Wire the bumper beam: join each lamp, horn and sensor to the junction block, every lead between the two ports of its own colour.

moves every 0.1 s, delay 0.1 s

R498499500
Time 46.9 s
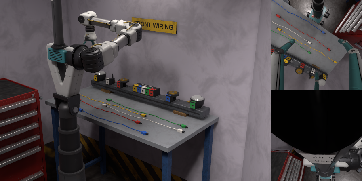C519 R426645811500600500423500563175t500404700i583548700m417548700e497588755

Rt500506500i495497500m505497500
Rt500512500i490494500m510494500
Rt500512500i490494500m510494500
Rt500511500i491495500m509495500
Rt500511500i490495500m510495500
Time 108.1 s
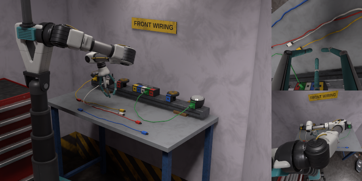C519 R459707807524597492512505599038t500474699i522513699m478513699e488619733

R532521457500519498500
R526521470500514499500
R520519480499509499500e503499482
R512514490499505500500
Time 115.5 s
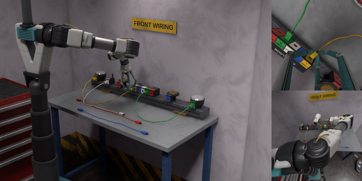C519 R491702832518597514413509549013t500483699i507507697m493509697e491607734

Rt500515495i489491495m511489495
Rt500517494i487490493m513488493
Rt500518493i484488492m514487492
hold
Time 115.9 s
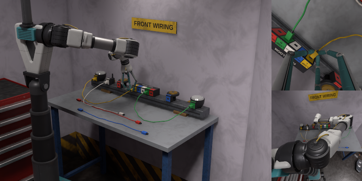C519 R492702832518597514413509549012t500484699i508507697m494509697e491607735

Rt500518494m514486493
Rt500521492i480486490m518484490
R504497507t500524491i477484488m521482488
R506496512
R508495514t500524491i477483488m521481488
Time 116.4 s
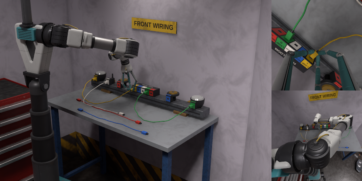C519 R492703833518597514413509549012t500484698i507507697m495509696e491607736

R508494516m519481489
R508494516501499499500i476484488m520482489
hold
hold
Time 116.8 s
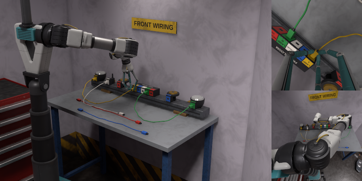C519 R494702834518598512413510549012t500484698i510507697m498509696e490607738

hold
R504496511
hold
R504496511
hold
R503496510
R500498504e502497495
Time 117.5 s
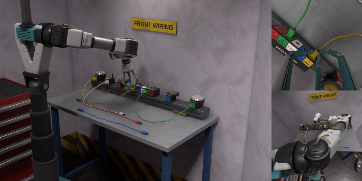C519 R494702835518598512413510549013t500483698i511507697m499509696e490607739

R496499498t500519493i479488491m513486492e503498491
R495499497t500507498i493496498m505495498e503498491
R495499497t500499500i501500500m500501500
R495499497t500499500i502501501m499501500
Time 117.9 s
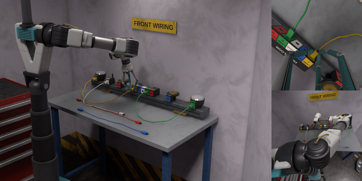C519 R493702834519597514413510549015t500481699i510507697m498510696e491607737

R495498496t500499500i503501501m498501500
R494490494t500499500i503501501m498501500
R494481492500501500500i503501500m498501500
R492472488500505501500t500492500i508505501m487504502
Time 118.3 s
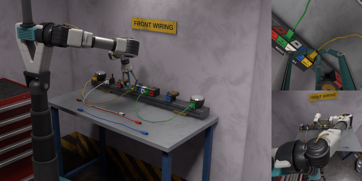C519 R492699833519597514413510549020t500479699i514508698m495511696e491606735

R489469481500510501500t500489500i512506501m481505502
R485475474501516502500t500493500i510506501m483504502
R483484467501521503500i506503501m490501502
R483495463502524504500m495500501
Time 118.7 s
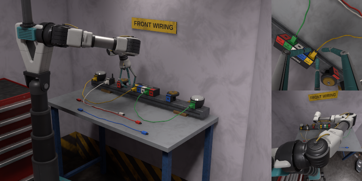C519 R488692826519597512420508560045t500470699i525515699m476516699e493603729

R485503460502525504500
R487507459502526504500i501500500e504500468
R489510458502526504500
R492511458502526503500
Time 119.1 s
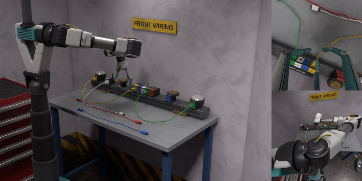C519 R484694813517598510440503580047t500470699i526515699m474515699e494604720

R494513459502526503500
R495514458503526503500
R496514459503526503500
R496514458503526503500
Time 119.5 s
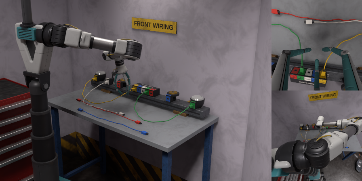C519 R483699800517598508464498593047t500470699i526515699m474515699e494605709

R497514458503526502500
R498515458503526502500
R498516459504526502500
R497516459504525502500
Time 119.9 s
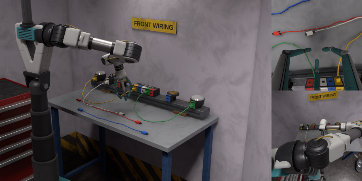C519 R482704786517598507495494600047t500470699i526515699m474515699e493605698

R498516461504525501500
R499517466504523500500
R501519472503520500500
R504521480502515500500
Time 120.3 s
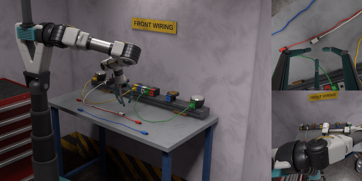C519 R483709776518598507517490598047t500470699i526515699m474515699e492605689

R506520488501510500500
R506515494501506500500
hold
hold
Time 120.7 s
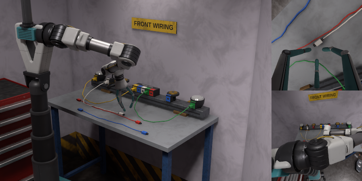C519 R485715773518598507526489596047t500470699i526515699m474515699e491606688

hold
hold
R499506500500499500500
R499513500500498500500
R498518500
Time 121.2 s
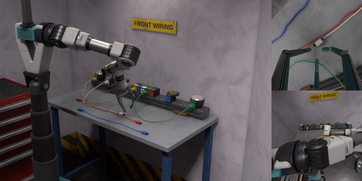C519 R485716773518598507526489596047t500470699i526515699m474515699e491607688

R498518499
R498515500
R499512499e500502503
R498507498500502500500
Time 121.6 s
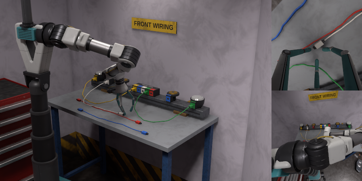C519 R485722773518598507525489596047t500470699i526515699m474515699e491609690

R497503497500504500500
R494500496500508500500
R491499496500512500500
R488498499500513500500
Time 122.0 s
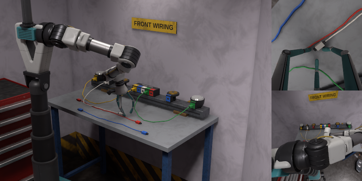C519 R484723772518598506529489595047t500470699i526515699m474515699e491609690

R485499503500511500500
R483499507500508500500
R482499508
R482499508
